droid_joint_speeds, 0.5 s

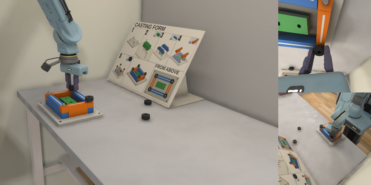R joints -13 33 8 116 -17 37 -5, 491 145 68, 0 0 -100, -36 93 0, 27. Torso joints 500. Camera 87 -837 390, 57 76 -31, 81 -59 4

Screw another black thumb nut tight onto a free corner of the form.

[-0.44, 0.05, -0.62, -0.09, 0.58, 0.07, 1.64, 1.00, 0.000]
